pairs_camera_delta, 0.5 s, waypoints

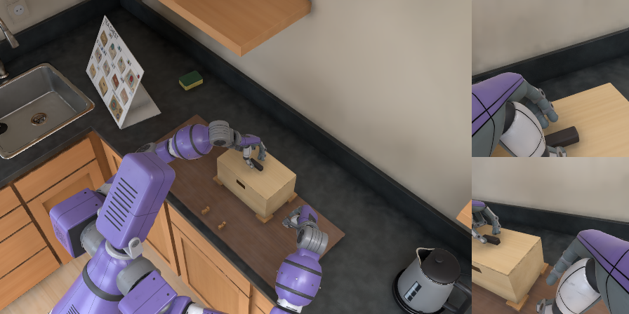R 169 197 1574, -48 22 85, 59 -63 50, 11, tips 15 28 125, 15 66 125, 7 43 74, -10 40 66. L 74 15 1788, 24 76 60, -68 57 -45, 34, tips 15 -22 124, 23 -71 125, 6 -71 125, -10 -41 65. Base. Camera 1596, 1 -61 -79

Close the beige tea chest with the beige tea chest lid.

R: position x=+0 y=+0 z=+0 rotation rx=-0.1 ry=+0.1 rz=-0.1 grip=+1 thumb thumb_x=+0 thumb_y=+0 thumb_z=+0 index index_x=+0 index_y=+1 index_z=+1 middle middle_x=+0 middle_y=+1 middle_z=-1 ring ring_x=+0 ring_y=+0 ring_z=+0 | L: position x=-68 y=-31 z=-44 grip=+1 thumb thumb_x=+0 thumb_y=+0 thumb_z=+0 index index_x=+0 index_y=+0 index_z=+0 middle middle_x=+0 middle_y=+0 middle_z=+0 ring ring_x=+0 ring_y=+0 ring_z=-1 | base forward=+0 left=+0 turn_left=+0.0
